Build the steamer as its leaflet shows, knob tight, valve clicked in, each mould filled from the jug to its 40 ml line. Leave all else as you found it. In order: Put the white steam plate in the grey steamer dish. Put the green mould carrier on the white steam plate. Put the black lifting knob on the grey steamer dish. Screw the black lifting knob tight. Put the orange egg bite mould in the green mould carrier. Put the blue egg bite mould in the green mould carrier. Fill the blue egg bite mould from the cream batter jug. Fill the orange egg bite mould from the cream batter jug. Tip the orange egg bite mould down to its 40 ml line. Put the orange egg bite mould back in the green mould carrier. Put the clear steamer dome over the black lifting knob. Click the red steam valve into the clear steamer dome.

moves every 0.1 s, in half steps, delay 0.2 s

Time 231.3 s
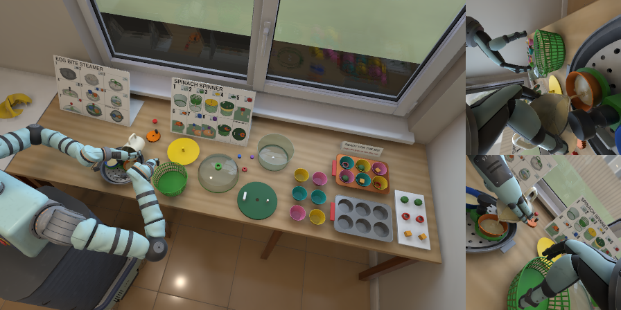C559 R416806403500600499520501598078t513494604i518584606m503585605e434781312 L386810432522567571403508522079t513507604i519413605m504418606e287783437

hold
hold
hold
hold
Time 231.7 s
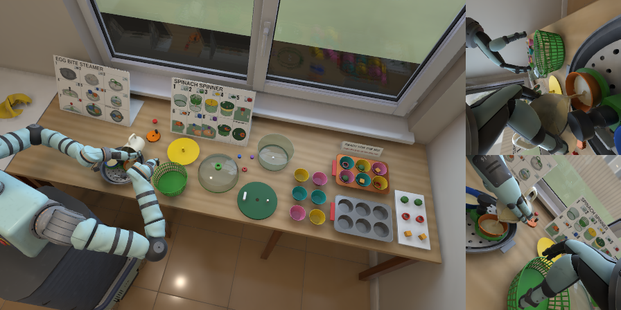C559 R416806403500600499520501598078t513494604i518584606m503585605e434781312 L386810432522567571403508522079t513507604i519413605m504418606e287783437

L498496499503498499500
L498498499505498497500
hold
hold
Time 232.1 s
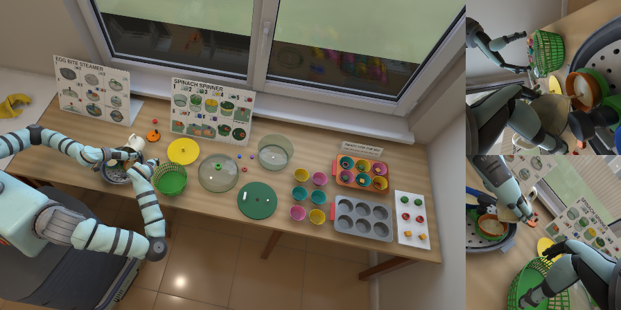C559 R416806403500600499520501598078t513494604i518584606m503585605e434781312 L386810432521566572403508522079t513507604i519413605m504418606e287783437

hold
hold
Lt498462501
hold
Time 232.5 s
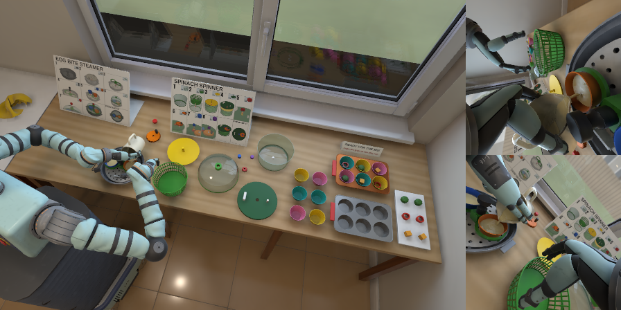C559 R416806403500600499520501598078t513494604i518584606m503585605e434781312 L386810432522565573403508522079t513507604i519413605m504418606e287783436

hold
hold
hold
hold
